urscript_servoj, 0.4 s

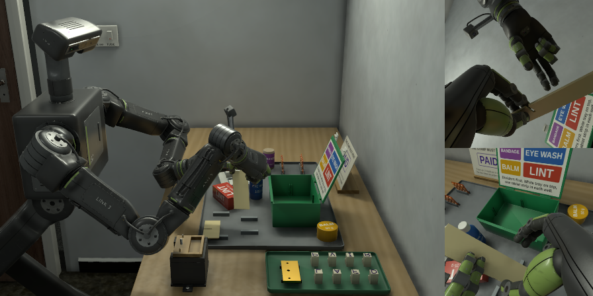R joints 52 15 -24 96 57 -92 52, 527 -25 175, -26 63 -73, 97 17 -19, 58, tips 15 10 124, 23 83 125, 6 84 125, -10 40 66, -22 39 59. L joints 60 33 -98 121 -59 -80 58, 494 41 168, 98 16 -9, -17 63 -76, 0, tips 15 -40 125, 24 -52 126, 6 -54 125, -10 -42 56, -22 -41 51. Torso joints 328. Base. Camera 517 -1423 778, -4 93 -35, 100 3 -2
servoj([0.9036, 0.2661, -0.4135, 1.6832, 0.9962, -1.6079, 0.9002]) # right
rq_move(101) # right
set_thumb([0.015, 0.010, 0.124]) # right
set_index([0.023, 0.083, 0.125]) # right
set_middle([0.006, 0.084, 0.125]) # right
set_ring([-0.010, 0.040, 0.066]) # right
set_little([-0.022, 0.039, 0.059]) # right
servoj([1.0438, 0.5804, -1.7158, 2.1197, -1.0334, -1.4021, 1.0045]) # left
rq_move(255) # left
set_thumb([0.015, -0.040, 0.125]) # left
set_index([0.024, -0.052, 0.126]) # left
set_middle([0.006, -0.054, 0.125]) # left
set_ring([-0.010, -0.042, 0.056]) # left
set_little([-0.022, -0.041, 0.051]) # left
set_torso([0.328])
set_base([0.000, 0.000, 0.0000])

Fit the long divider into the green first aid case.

servoj([0.9040, 0.3650, -0.4214, 1.8458, 0.9482, -1.6356, 0.8535]) # right
set_thumb([0.015, 0.011, 0.124]) # right
set_middle([0.006, 0.083, 0.125]) # right
set_little([-0.021, 0.039, 0.059]) # right
servoj([1.1224, 0.5956, -1.5652, 2.1391, -0.6625, -1.3714, 1.0535]) # left
rq_move(254) # left
set_thumb([0.017, -0.055, 0.119]) # left
set_index([0.022, -0.044, 0.123]) # left
set_middle([0.005, -0.049, 0.122]) # left
set_ring([-0.011, -0.042, 0.056]) # left
set_little([-0.021, -0.041, 0.052]) # left
set_base([0.000, 0.000, 0.0001])
